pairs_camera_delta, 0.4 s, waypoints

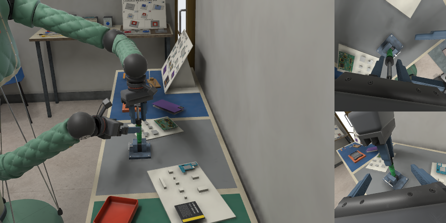R -154 50 1332, 57 2 82, 79 24 -56, 110. L -109 28 1380, 2 91 41, -83 24 -51, 34. Base. Camera 743, -2 -91 -42

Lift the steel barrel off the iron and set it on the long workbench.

R: position x=+0 y=+0 z=+0 rotation rx=-0.1 ry=+0.0 rz=+0.0 | L: position x=+0 y=-17 z=-8 rotation rx=-12.3 ry=+3.7 rz=-7.6 | base forward=+0 left=+0 turn_left=+0.0
